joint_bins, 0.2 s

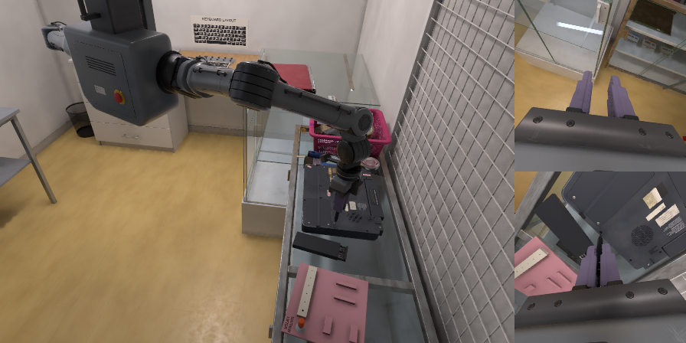R joints 56 122 -87 88 -64 19 161, 89 -754 1082, 0 0 -100, 98 -18 0, 9. L joints 60 83 -64 123 -43 9 -105, 477 259 1164, 43 -61 -67, -82 -57 0, 26. Torso joints 545. Base. Camera -663 -917 1758, 68 42 -60, 53 -84 2

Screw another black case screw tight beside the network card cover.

126 128 130 127 127 129 125 1 128 128 128 128 128 128 128 72 128 128 128 128
